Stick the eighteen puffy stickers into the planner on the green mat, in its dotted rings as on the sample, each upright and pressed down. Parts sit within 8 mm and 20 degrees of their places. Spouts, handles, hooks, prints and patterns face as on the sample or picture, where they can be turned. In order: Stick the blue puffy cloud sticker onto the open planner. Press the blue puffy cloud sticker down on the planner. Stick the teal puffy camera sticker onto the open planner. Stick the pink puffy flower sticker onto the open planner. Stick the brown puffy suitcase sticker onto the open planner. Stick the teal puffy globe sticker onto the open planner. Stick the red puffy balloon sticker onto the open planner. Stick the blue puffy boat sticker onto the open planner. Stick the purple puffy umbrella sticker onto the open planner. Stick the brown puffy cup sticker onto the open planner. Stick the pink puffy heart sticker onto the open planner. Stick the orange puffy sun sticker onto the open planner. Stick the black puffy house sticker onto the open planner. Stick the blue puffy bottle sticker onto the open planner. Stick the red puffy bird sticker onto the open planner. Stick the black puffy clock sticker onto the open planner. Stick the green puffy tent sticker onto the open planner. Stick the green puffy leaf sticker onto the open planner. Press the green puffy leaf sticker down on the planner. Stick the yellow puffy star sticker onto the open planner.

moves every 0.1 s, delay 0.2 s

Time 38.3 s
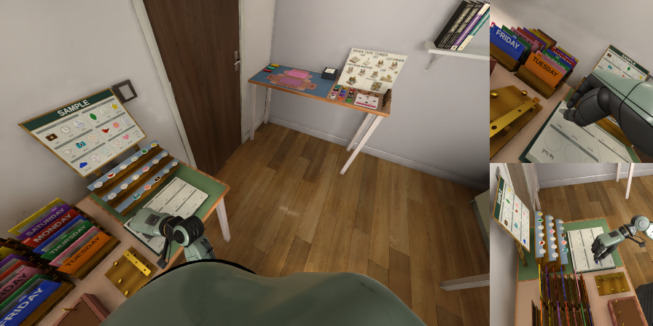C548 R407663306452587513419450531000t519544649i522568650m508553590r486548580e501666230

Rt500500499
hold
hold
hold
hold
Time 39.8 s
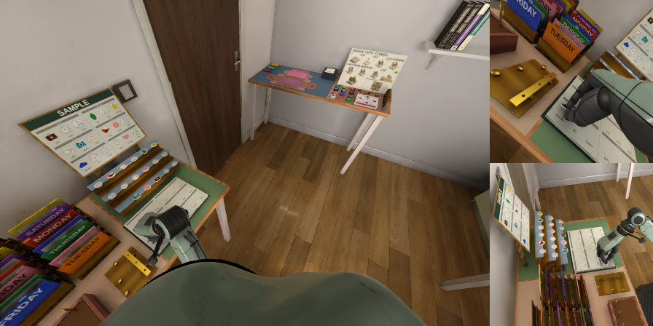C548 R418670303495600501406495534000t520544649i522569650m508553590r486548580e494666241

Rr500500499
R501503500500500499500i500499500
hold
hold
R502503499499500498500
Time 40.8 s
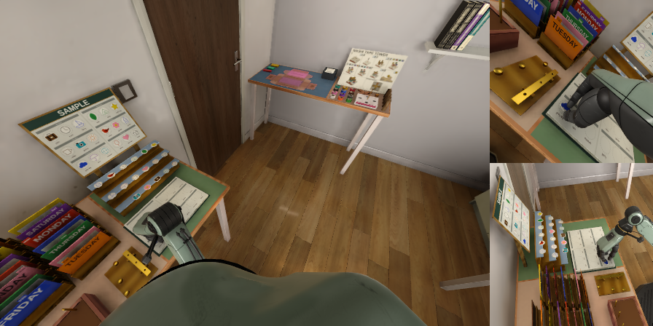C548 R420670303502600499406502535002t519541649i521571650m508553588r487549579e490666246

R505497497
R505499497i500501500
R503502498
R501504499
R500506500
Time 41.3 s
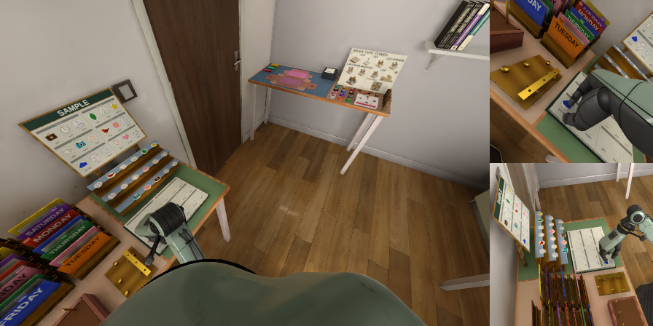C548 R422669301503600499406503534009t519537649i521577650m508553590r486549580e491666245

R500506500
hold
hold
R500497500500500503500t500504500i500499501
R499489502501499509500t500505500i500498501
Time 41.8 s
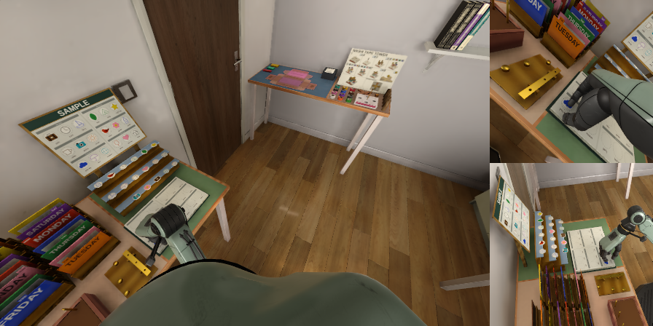C548 R422670302502600499406502534008t519537649i521575649m508553590r486549580e491666244

R494485510503498513500t500505500i500496500
R489487519503498514500t500504500i501494500
R485490524503498516500t500501500i500498500m500500499r500500499
R483492527503497517500i500499500m500499500r500499500
R483494527503497517500t500501500i500498500m500500499r500500499
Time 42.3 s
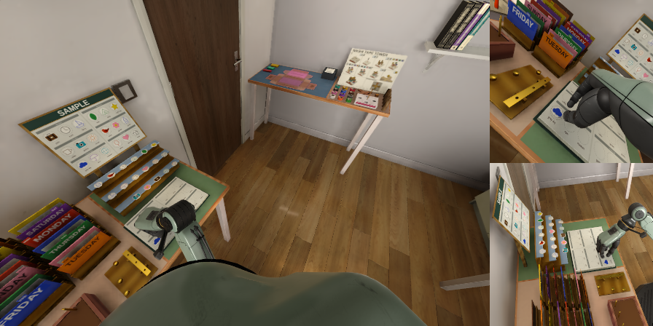C548 R418664307482598502407482531000t519542649i521571650m508553590r486549580e493666243

R483495527503498518500
R482497527504498518500m500501500r500501500
R482498527504498517500m500500501r500500501
R482499527503498517500
R482500527503498518500
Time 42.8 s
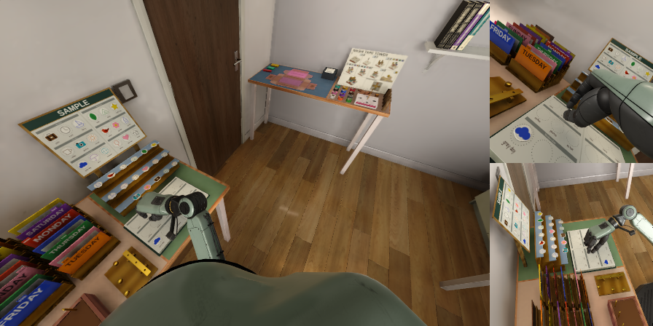C548 R407661322451587506416451524000t520543649i521569651m508553589r486549579e492666247

R482501528504498518500
R482502527504498517500
R483503524503498516500
R485505521502498513500
R487507519502499510500
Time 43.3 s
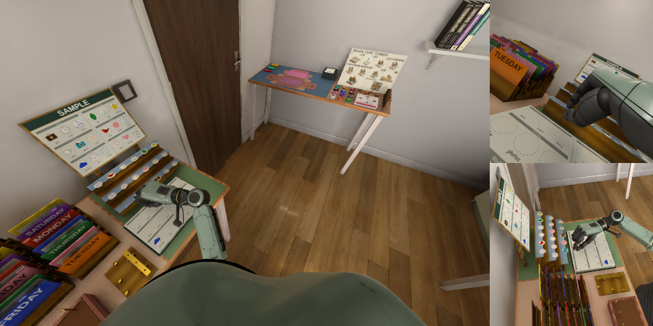C548 R396660337426567508435426517000t519543649i522569650m508553590r486548580e490665254

R489507517502500506500
R493505510501500503500
hold
hold
hold
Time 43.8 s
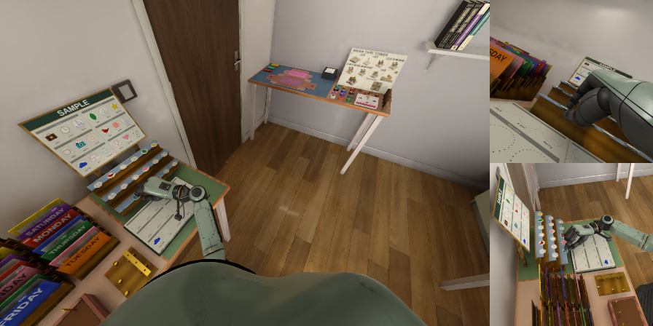C549 R390662346417556508446417514000t519543649i522569650m508553590r486548580e486663262

R498500499
R496500500
R496497500
R497493500
R498493500
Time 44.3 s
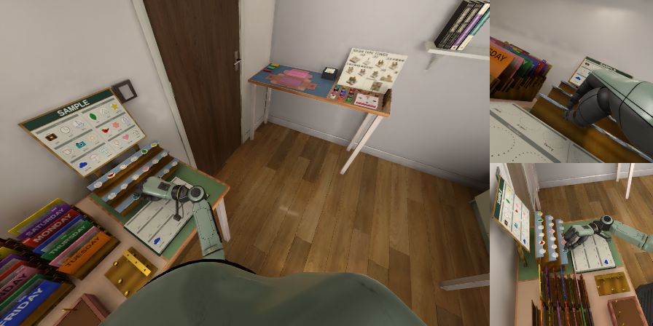C548 R389662346417556508445417514000t519543649i522569650m508553590r486548580e486663263

R499494500
R499493500
R500490499t501504499
R504487496499501497500t501507499
R508486492499503493500t500507498
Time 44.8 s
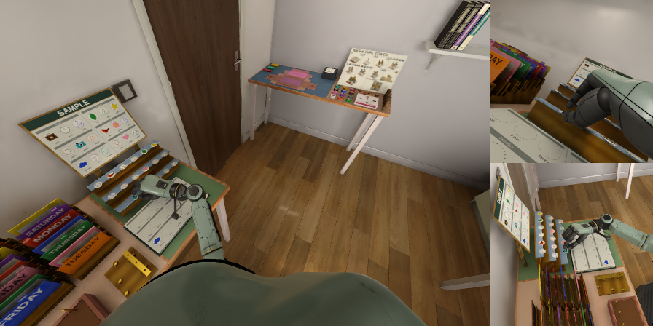C548 R388659345418556508445417514003t519538650i522569650m508553590r486548580e486663263

R511489484498504489500
R513492475498504487500
R514500471497505485500t500499500
R513510470497505484500
R511517472497505484500t500498501
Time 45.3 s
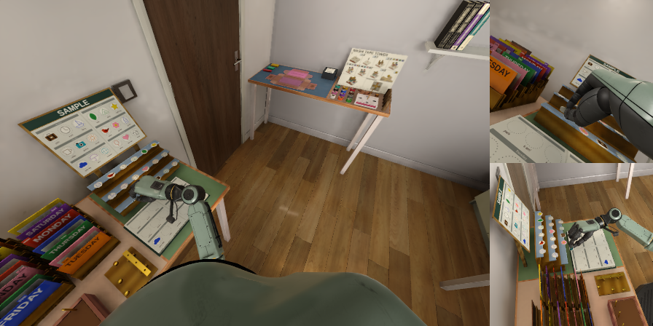C548 R394654337429570511433429520000t520547648i522569650m508553590r486548580e488664257

R509520475497505484500
R507518481498504487500t500498501
R505513487498503491500
R502508494499501495500t500499500
hold
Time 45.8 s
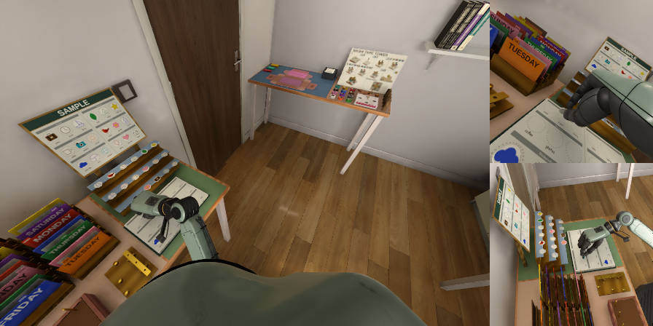C548 R400663324452587513418451530000t520544649i522569650m508553590r486548580e492666246

R500500500
hold
hold
R506504499498500494500
R512508499496500487500
R514508499496500484500
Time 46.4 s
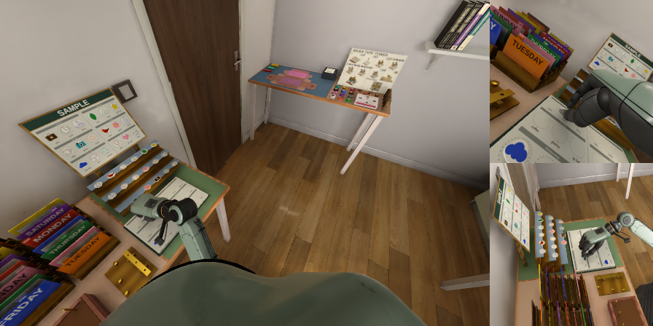C548 R401664323455588512417453531000t519543649i522569650m508553590r486548580e492666245

R512507498496500484500
R510505499495500484500
R509505499495500483500
R505504500496500484500
R501504500497500486500
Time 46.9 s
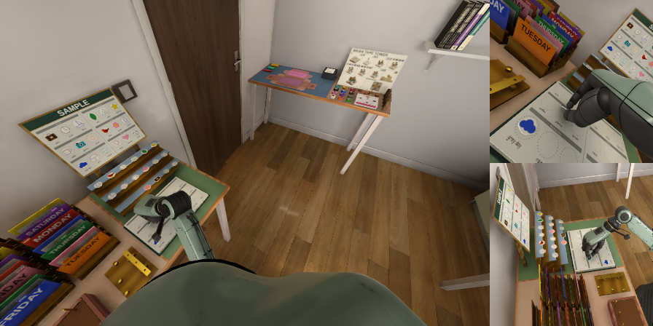C548 R408669322480598505408480534000t520544649i522569650m508553590r486548580e487665252

R500503500498500491500
hold
hold
Rt500499500
hold
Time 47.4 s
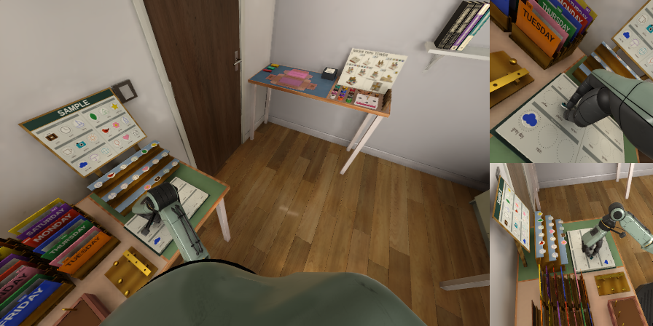C548 R410670322500600501406499535000t519543649i521569651m508553590r486548580e481663259

Ri500499499
Rt500501500
hold
R501504500t500498500i500502500
R502504499499500498500t500494500i499506500
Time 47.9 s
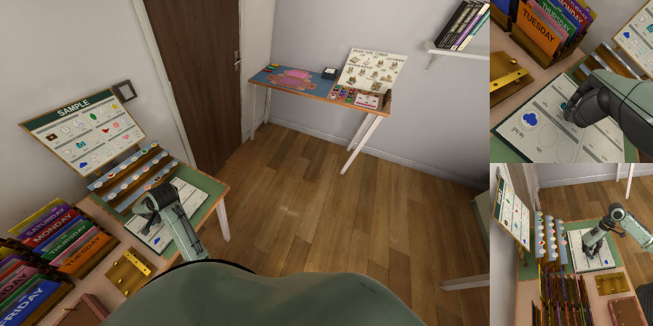C548 R410670322500600500406499534000t519543649i521570650m508553590r486548580e481663259

R504504499t500493500i499508500
R504504499499499498500i499508500
R504503499499500497500t500498500i499506500
R504500499499500498500
R505498498
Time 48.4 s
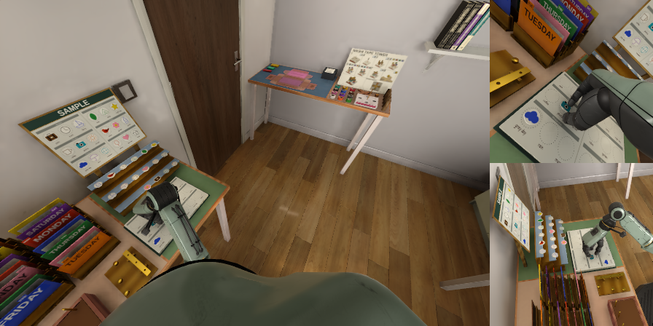C548 R411670321501600500406502534009t519536649i521576649m508553590r486548580e481663260

R505497498
R505498497i500498501
R503502498i500497501
R501506499i500497500
R500506500
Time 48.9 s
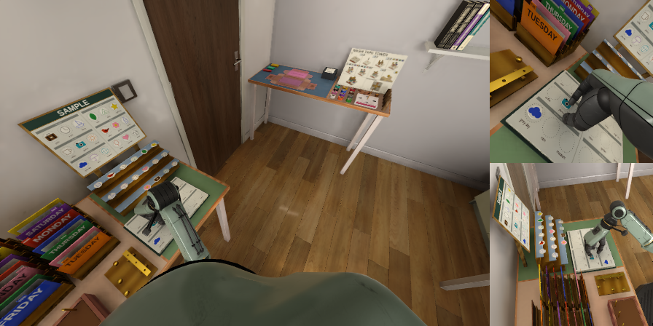C548 R414669320503600499406503534011t519536649i520579650m508553590r486548580e481663259

R500507500
Ri500499500
R501507499
hold
hold
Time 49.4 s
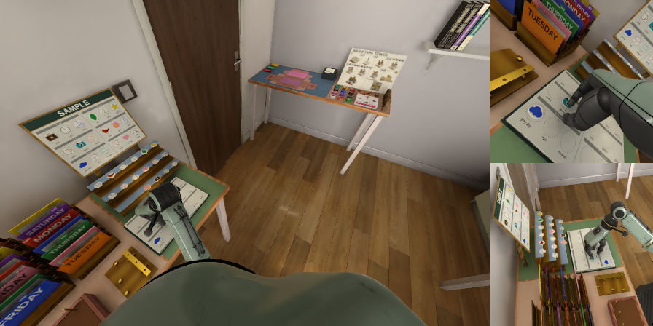C548 R414670320502600499406502534009t519536649i521576650m508553590r486548580e482663259

R501498499500499503500t500502500i500499500
R500491501501499508500t500505500i500496500
R497486509502498512500t500505500
R496486515503497515500t500505500i500496500
R495489519503498516500t500504500i500496500
R495492522503498517500t500501500i500499500m500500499r500500499
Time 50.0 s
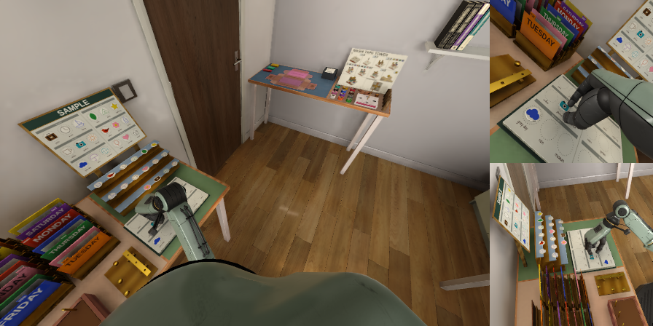C548 R413666321491600501406491532004t519540649i521573650m508553590r486548580e484664258

R494494523503498517500t500501500m500500499r500500499
R494496522503498517500t500501500i500499500
R493497523503497517500
R493498523503498517500m500500501r500500501
R493498523504498518500i500499500
